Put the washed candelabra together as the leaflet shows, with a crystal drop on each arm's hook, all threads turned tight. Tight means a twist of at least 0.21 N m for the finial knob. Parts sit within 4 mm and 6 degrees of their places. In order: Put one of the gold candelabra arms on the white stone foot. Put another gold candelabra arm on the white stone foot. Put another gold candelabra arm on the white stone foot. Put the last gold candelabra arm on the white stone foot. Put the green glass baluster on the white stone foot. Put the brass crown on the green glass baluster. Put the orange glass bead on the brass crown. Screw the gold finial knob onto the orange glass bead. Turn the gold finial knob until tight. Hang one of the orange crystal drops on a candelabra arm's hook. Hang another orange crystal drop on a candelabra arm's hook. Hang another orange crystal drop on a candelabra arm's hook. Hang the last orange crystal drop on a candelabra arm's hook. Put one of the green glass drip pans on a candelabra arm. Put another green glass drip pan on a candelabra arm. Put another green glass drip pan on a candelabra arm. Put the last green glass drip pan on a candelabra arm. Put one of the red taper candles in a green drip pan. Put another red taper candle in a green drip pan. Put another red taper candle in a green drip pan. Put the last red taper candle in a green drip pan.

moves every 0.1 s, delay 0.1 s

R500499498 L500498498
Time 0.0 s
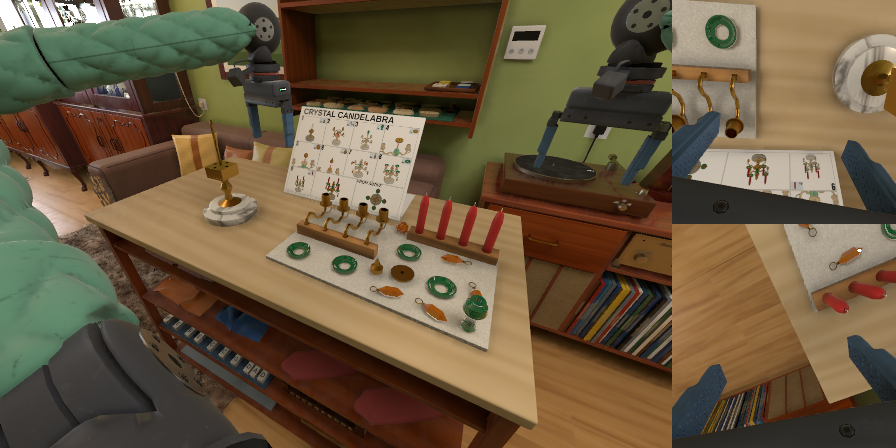C533 R604542359500600500423500564110e661507247 L461543414500600500423500564110e356509346 E540532

R500497499 L500497498
R500494499e498499506 L500494498e504494503
R500490498e498494505 L499490498e503490503
R500486498e499489505 L499485498e503485504
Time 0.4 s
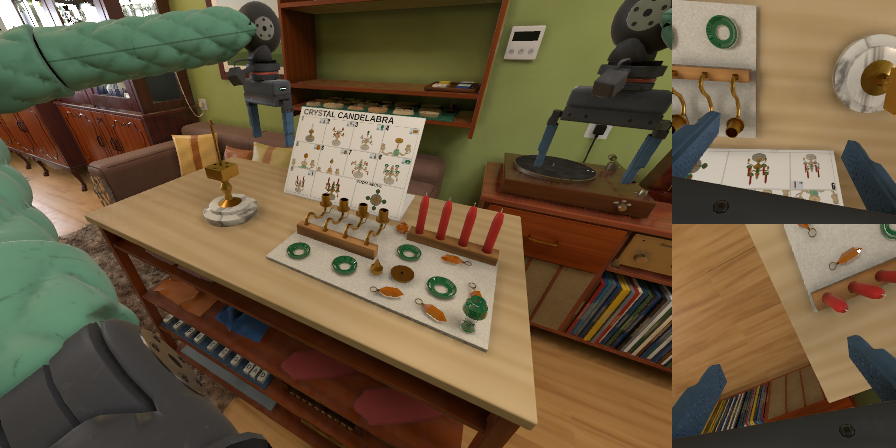C533 R604542359500600500423500564110e661507247 L461543414500600500423500564110e356509346 E540532

R500482498e499486506 L500481498e504481504
R500479499e498483506 L500478498e504477504
R500475499e498480506 L500475498e504474503
R500471498e497478506 L500471498e505472503
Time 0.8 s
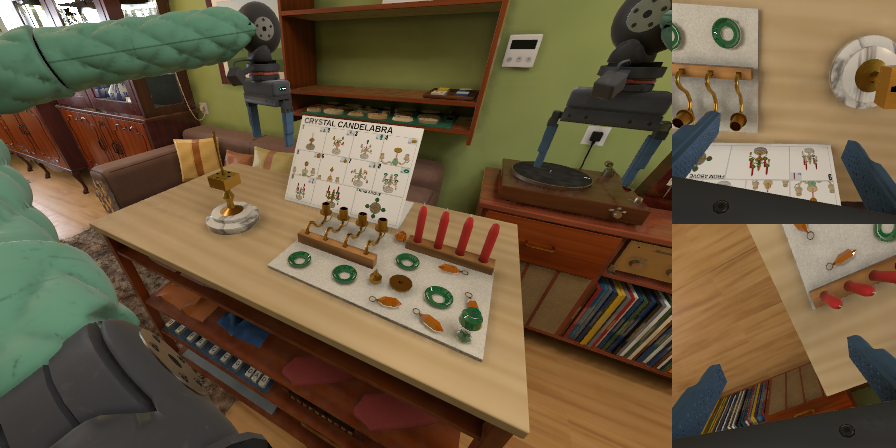C533 R604542359500600500423500564110e661507247 L461543414500600500423500564110e356509346 E540532

R500473498e497480506 L500473498e505474503
R500476498e498481506 L500475498e504476503
R500476499e498480506 L500476499e504475503
R500476499e498481506 L499476499e504475503
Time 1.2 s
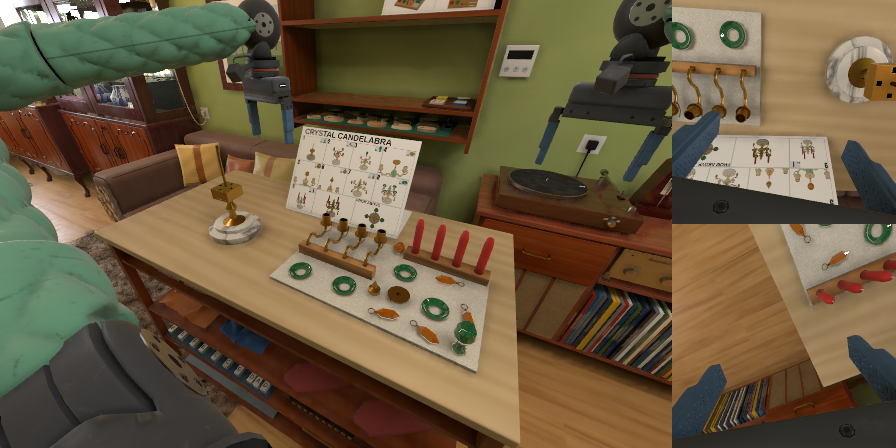C533 R604541359500600500423500564110e660506247 L461542414500600500423500564110e356508346 E540532

R500478498e498482506 L499478498e504477503
R500479498e498483505 L500479498e504478504
R501480498e498483506 L500479498e504478504
R501478498e498482506 L500477498e504476504
